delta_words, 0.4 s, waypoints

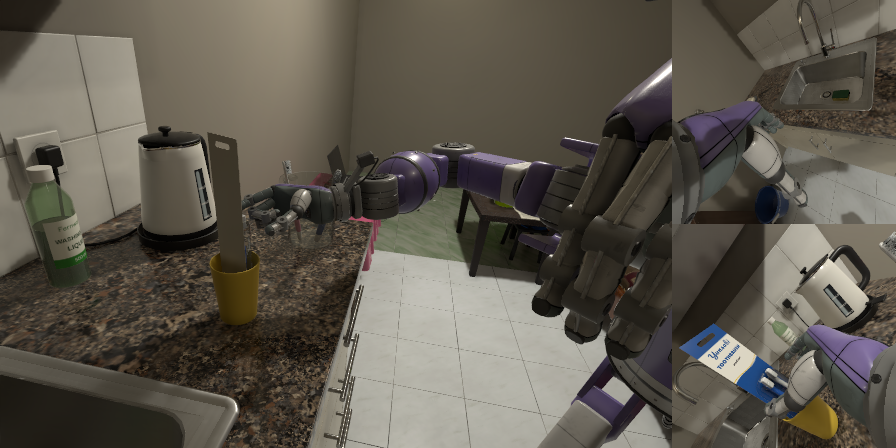R -116 240 523, -61 15 -78, -79 0 61, 51, tips 15 2 124, 15 92 126, 6 43 74, -10 40 66. L 163 103 180, 0 100 0, 84 0 55, 96, tips 15 12 123, 21 -106 124, 4 -106 125, -13 -107 122. Camera 396, 2 42 91, 100 -5 0

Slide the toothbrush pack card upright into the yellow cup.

R right 38 up 51 away 51 open 2t500499500i500501500m500500500r500500500 L right 0
